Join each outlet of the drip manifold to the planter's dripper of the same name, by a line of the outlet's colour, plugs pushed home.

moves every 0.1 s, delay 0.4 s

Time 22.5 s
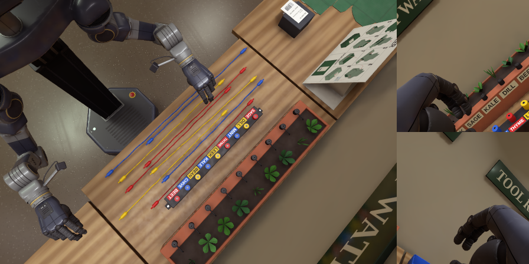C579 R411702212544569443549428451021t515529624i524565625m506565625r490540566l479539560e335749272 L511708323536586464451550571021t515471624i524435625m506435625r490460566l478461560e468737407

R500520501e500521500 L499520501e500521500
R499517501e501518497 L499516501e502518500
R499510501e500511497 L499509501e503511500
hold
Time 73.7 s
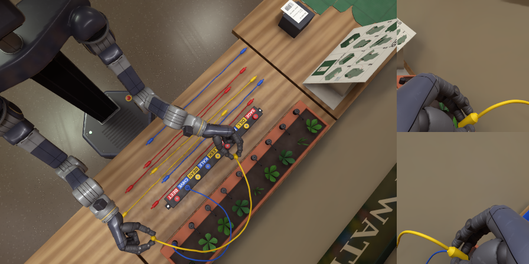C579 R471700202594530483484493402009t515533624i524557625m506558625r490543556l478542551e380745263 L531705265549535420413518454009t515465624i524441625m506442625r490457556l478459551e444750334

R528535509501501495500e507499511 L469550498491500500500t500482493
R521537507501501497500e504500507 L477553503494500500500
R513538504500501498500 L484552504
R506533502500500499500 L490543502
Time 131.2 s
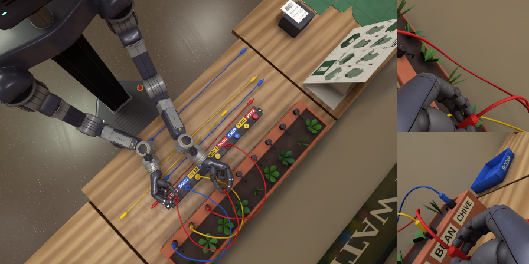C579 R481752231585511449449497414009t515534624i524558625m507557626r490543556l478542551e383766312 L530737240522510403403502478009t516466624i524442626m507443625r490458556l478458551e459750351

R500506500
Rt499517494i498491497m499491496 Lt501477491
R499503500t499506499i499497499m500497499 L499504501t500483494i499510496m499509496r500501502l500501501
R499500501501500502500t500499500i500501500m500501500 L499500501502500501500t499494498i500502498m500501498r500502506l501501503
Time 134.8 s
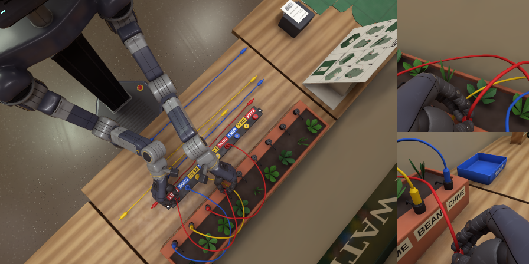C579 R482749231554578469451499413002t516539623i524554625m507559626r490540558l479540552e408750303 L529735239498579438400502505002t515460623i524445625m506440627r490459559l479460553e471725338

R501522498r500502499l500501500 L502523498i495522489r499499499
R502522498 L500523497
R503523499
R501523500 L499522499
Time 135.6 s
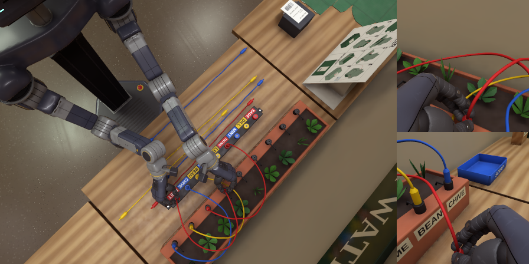C579 R482749231555577468452498413002t516539623i524554625m506559626r490543556l478542551e408750303 L530735239499578438400502505002t516459623i526445625m506440627r490458556l478458551e471725338

R499500500t503530485i496485493m499481490r500499502l500499501 L499500501t503471485i495514493m499519489r500500502l500501501
R496491501t500508496i498499498m500495496r500499504l501498505 L499491505t500493496i497501498m500506495r500501506l501501503
R492481503t499492500i500510500m501505498r500498508 L498480510t499509501i499492500m499496498l500501505
R485465504t500489501i500512500m501507499l501498507 L498464519t499512501i499490501m498495499r500502507l500501504
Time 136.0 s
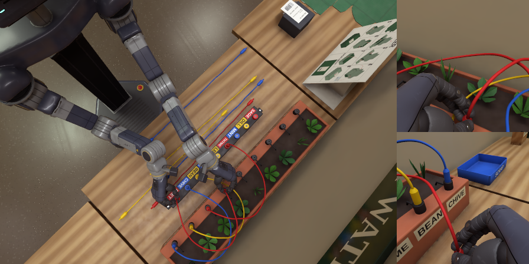C579 R482749231554578468452498412002t516540623i524554625m506559627r490543556l478542551e408750303 L530735240499578438400502505002t516459623i526445625m506440627r490458556l478458551e471725338

R478455505498498498500t500486502i500512501l500499504 L497454529500501498500t499515502i499490501m498493501r500501505
R474458502494493497500t500493502i500505501m500503501r500500502 L498460536502504495500t500507501i499495500m499497501r500501503l500500502e511503510
R473463496490488496500t500498500i499500500r500500502l500500501 L499469539504507493500i500499500r500500502
R471468492487484497500t500501500i500498500 L500480541506509491500i500501500
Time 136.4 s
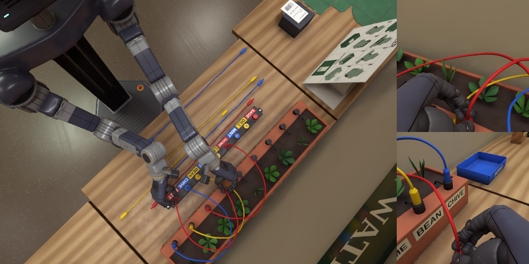C579 R481745231553580471452500412006t515538623i524559625m506559624r490541562l479540556e410748303 L530731241497580440400499505006t515461623i524441625m507440624r490459561l478460555e472724338

R469472490485482499500 L499488542507510489500t500499500l501500502
R466477488486482502500 L498494544508510489500i500501500
R466481488487483505500 L497499543508510491500
R472487490489487506500 L498502535507508494500l500501501
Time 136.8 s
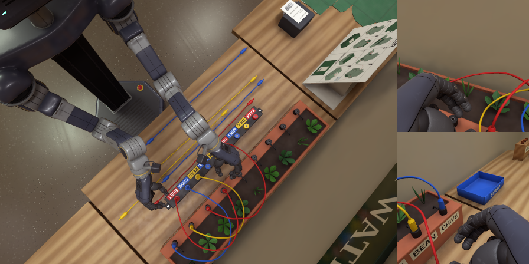C579 R469726231560574470464492407022t515528624i524566625m507565625r490540565l479539559e404751300 L530714258500582443401508512023t515472624i524434625m506435625r490460566l478460557e476728344

R480494493493491505500 L500504524506505496500
R489498497497495503500 L500503512
L499501504501501499500
hold
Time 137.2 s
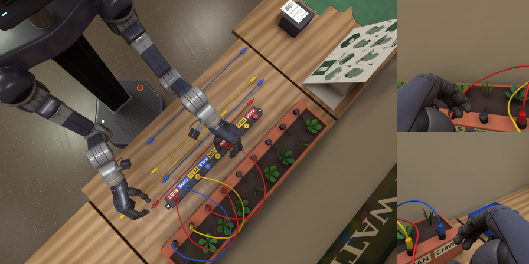C579 R455716226565571472490471405021t515528624i524565625m506565625r490541566l479539559e396755296 L530712277505587452406521527021t515471624i524435625m506435625r490460566l479460559e480735352

hold
hold
hold
R500501501 L499500500
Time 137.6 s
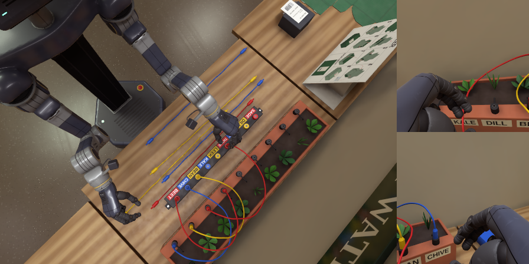C579 R451715225563572473497467406021t515528624i524565625m506565625r490541566l479539559e395755294 L530713281507589455408523532021t515471624i524435625m506435625r490460566l478461560e480736354

L499501500
hold
hold
hold
B500503500
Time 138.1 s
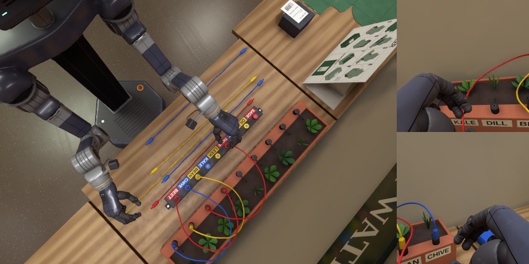C579 R451715225563572473497467406021t515528624i524565625m506565625r490541566l479539559e395755295 L530713281506589455408523532021t515471624i524435625m506435625r490460566l478461560e480736354

B500512500
B500526500
B500539500
B500548500
B500555500
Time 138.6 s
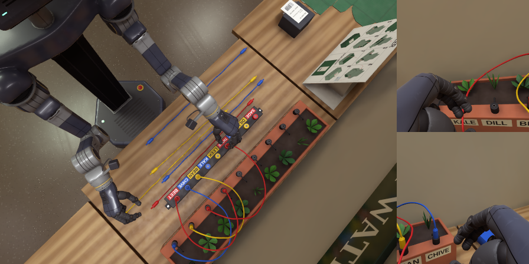C579 R452716225564572473497467406021t515528624i524565625m506565625r490541566l479539559e396755296 L530713282507589455408523532021t515471624i524435625m506435625r490460566l478461560e481737355

B500560500
B500560500
R499500500 B500557500
B500552500
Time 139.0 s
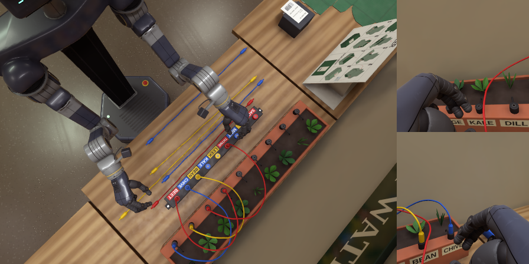C579 R465715239563572473497467406021t515528624i524565625m506565625r490541566l479539559e411755311 L544713295507589455408523531021t515471624i524435625m506435625r490460566l478461560e496737370

B500544500
B500533500
B500521500
B500508500
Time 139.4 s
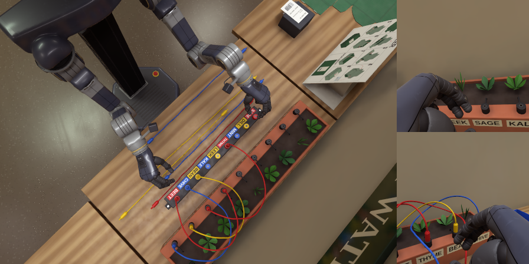C579 R484715257563572472497467406021t515528624i524565625m506565625r490541566l479539559e429756329 L562713314506589455408522531021t515471624i524435625m506435625r490460566l478461560e514737388

hold
hold
hold
hold
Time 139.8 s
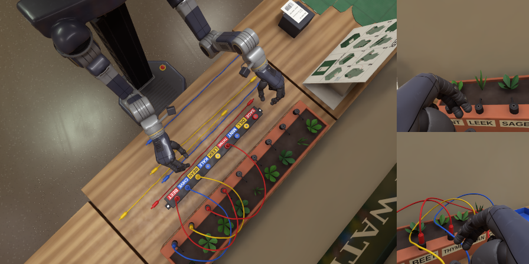C579 R494715267563572472497467406021t515528624i524565625m506565625r490541566l479539559e436756336 L572713323506589455408522531021t515471624i524435625m506435625r490460566l478461560e522736395

hold
hold
hold
hold
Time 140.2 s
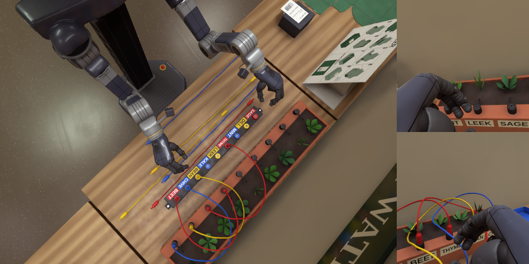C579 R492716265563572473497467406021t515528624i524565625m506565625r490541566l479539559e436756335 L571713322507589455408523532021t515471624i524435625m506435625r490460566l478461560e521737394

R490499498497496503500 L499502511502502498500
R480500496495492507500 L500505524505504497500
R470504494494489512500 L499510535508506496500
R464510492493486517500 L499514541511508495500
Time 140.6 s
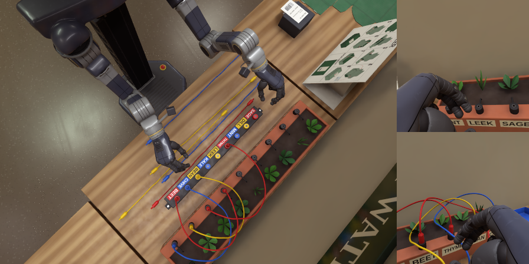C579 R493716266563572473497467406021t515528624i524565625m506565625r490541566l479539559e436756336 L571713322506589455408523531021t515471624i524435625m506435625r490460566l478461560e521737395

R463516493494485520500 L499518543513509495500
R465520494496486523500 L500521542513509496500
R469523495498487524500 L500523539514509498500
R474525497500487524500 L500525536515509499500
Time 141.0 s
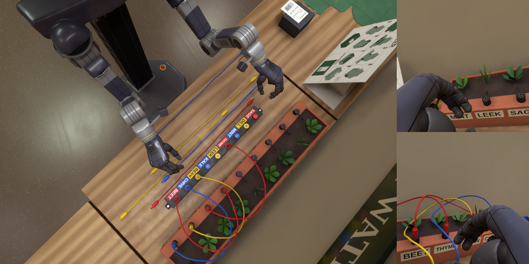C579 R483717264556579475515461409021t515528624i524565625m506565625r490541566l479539559e430756331 L571717334509593463412524540021t515471624i524435625m506435625r490460566l478461560e523742402

R478529498502488525500 L500528532515510499500
R481533498504490524500 L500533529514509500500
R484539499505493519500 L500541526512507500500
R486544500504495514500 L500546522509506500500
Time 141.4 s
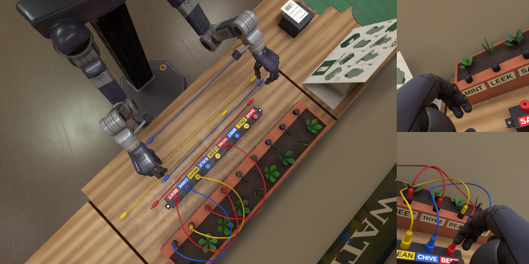C579 R467728261531593481546468418021t515528624i524565625m506565625r490541566l479539559e424756325 L572727353510598482420519556021t515471624i524435625m506435625r490460566l478461560e523748412

R492538501502497508500 L500540514505503500500
R497527501 L500528507
R499514501 L500515502
hold
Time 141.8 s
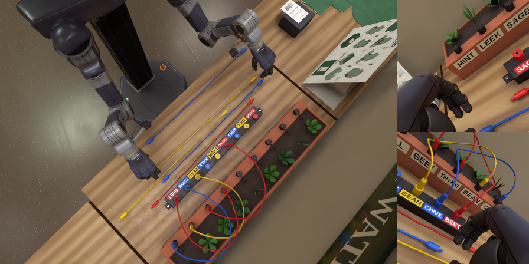C579 R458744261501599489565491424021t515528624i524565625m506565625r490541566l479539559e419758326 L572743365510599500428507569021t515471624i524435625m506435625r490460566l478461560e517756421

L500499501500500500500
L499499501
hold
hold
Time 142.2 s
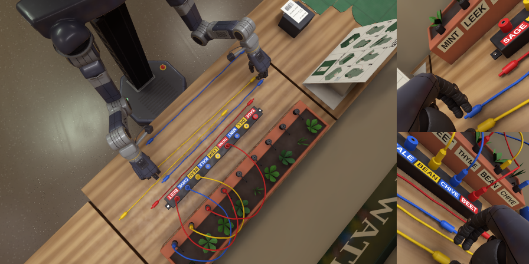C579 R457754261497600491566495425021t515528624i524565625m506565625r490541566l479539559e417761330 L573754368510599503429505570021t515471624i524435625m506435625r490460566l478461560e512759424

hold
hold
R499499500
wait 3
R500510500 L500510500500502500500
R501520500499498500500 L499520499500503500500
R501523500 L499522500500503500500
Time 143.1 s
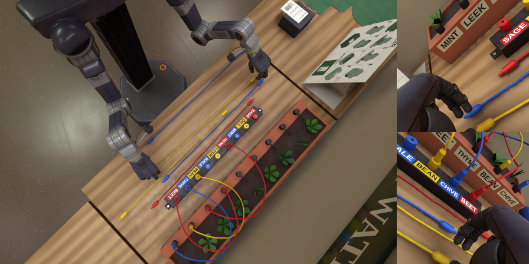C579 R457754261497600491566495425021t515528624i524565625m506565625r490541566l479539559e417760330 L573754368510599503429505570021t515471624i524435625m506435625r490460566l478461560e512759424

R500520500500499499500 L499519500499502500500
R500515500500499499500 L499516500
R499511500 L499512500
R499507500 L500506501
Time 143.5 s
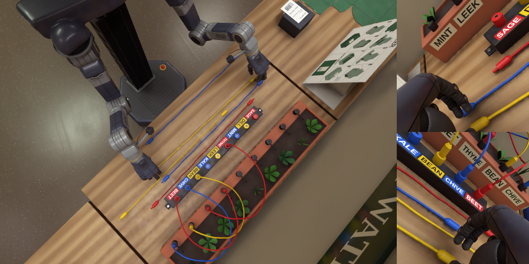C579 R457761260497599490567495426021t515528624i524565625m506565625r490541566l479539559e415763334 L573761368510599502431505573021t515471624i524435625m506435625r490460566l478461560e509762426

R499503501 L499503501
R500501501
hold
L500500500
